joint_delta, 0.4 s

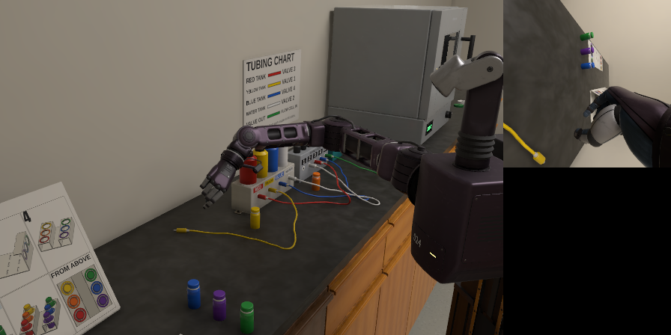R joints 97 81 -97 88 122 -48 -93, 527 -391 120, 58 -15 -80, 25 97 0, 13, tips 13 21 104, 13 57 105, 5 37 62, -9 34 56, -18 33 50. Torso joints 710. Base. Camera 632 773 653, -18 -92 -35, -98 19 1

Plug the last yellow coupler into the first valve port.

R426370484194681451256501t500500500i499501500m500500500r500500500l500500499
